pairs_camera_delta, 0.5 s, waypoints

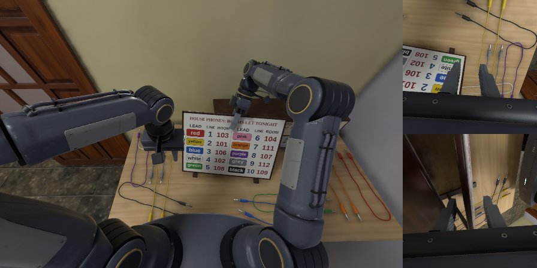R 132 -42 695, -31 85 42, -9 41 -91, 42. L -104 75 528, 0 61 79, -100 0 0, 29. Base. Head 0 52. Camera 774, 0 -61 -79

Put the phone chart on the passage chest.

R: position x=+0 y=+1 z=+0 rotation rx=-0.4 ry=+0.1 rz=-0.1 grip=-40 | L: position x=+0 y=+0 z=+0 | base forward=+0 left=+0 turn_left=+0.0
